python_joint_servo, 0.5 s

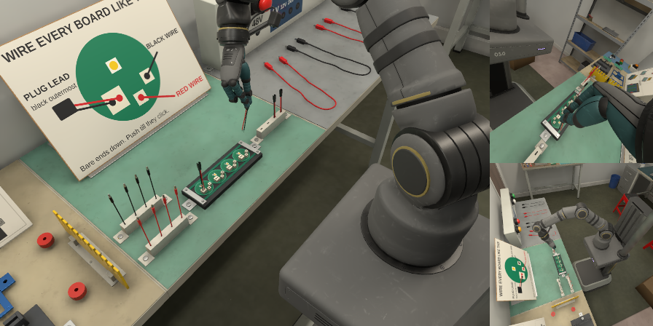R joints 27 46 18 74 11 91 -111, 448 -61 140, -29 -13 -95, -22 97 -7, 0, tips 12 31 105, 14 43 106, 6 38 54. Torso joints 534. Base. Camera 18 404 635, 47 -49 -73, -75 -66 -4
arm.servo_j([0.477, 0.797, 0.306, 1.287, 0.192, 1.586, -1.931])
arm.gripper.move(0.000)
arm.move_thumb(0.012, 0.031, 0.105)
arm.move_index(0.014, 0.043, 0.106)
arm.move_middle(0.006, 0.038, 0.054)
torso.move(0.534)
base.move(0.000, 0.000, 0.000)

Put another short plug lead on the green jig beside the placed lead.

arm.servo_j([0.628, 0.594, 0.313, 1.669, 0.571, 1.226, -1.676])
arm.move_thumb(0.013, 0.042, 0.102)
arm.move_index(0.015, 0.038, 0.104)
